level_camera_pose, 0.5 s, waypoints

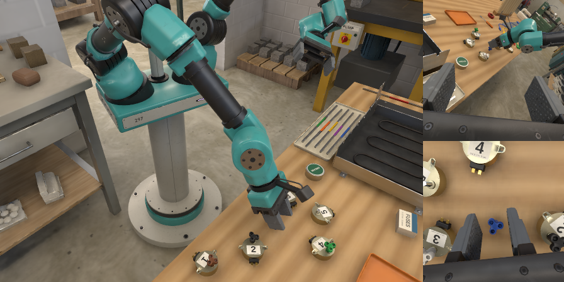R 160 595 434, 40 88 -26, -54 0 -84, 36. L 307 401 848, -18 20 -96, -92 -39 9, 94. Camera 1444, 0 64 77, 100 0 0
R540649359540588474446500416036 L577600462482520404408461509094

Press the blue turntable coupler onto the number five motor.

R540654359540588474445500416036
